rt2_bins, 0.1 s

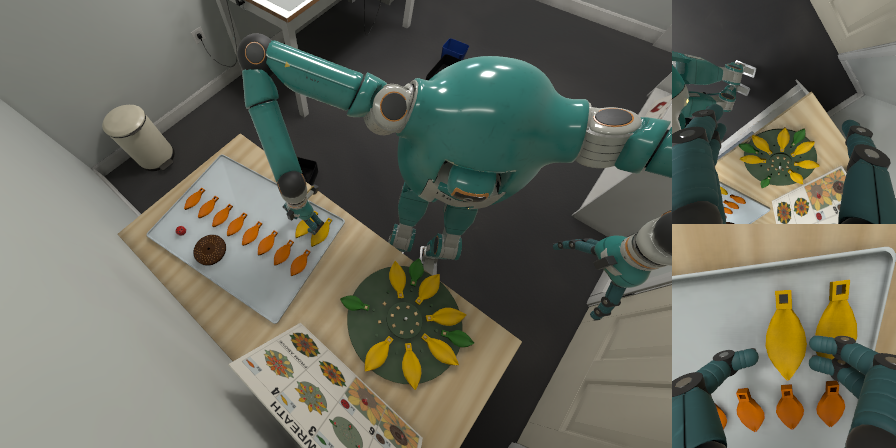R 254 -444 805, 0 0 -100, 37 93 0, 50, tips 0 -34 131, 12 33 132, -12 33 132. L 359 223 1059, 0 1 -100, 93 36 0, 126, tips 0 75 145, 12 -74 147, -12 -74 147. Base. Camera 640 -198 1711, -40 -14 -90, -24 97 -5

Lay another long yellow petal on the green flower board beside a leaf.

0 128 127 125 128 128 128 153 128 128 128 128 128 128 128 128 128 128 128 128 128 128 128 0 128 128 128 128 128 128 128 128 128 128 128 128
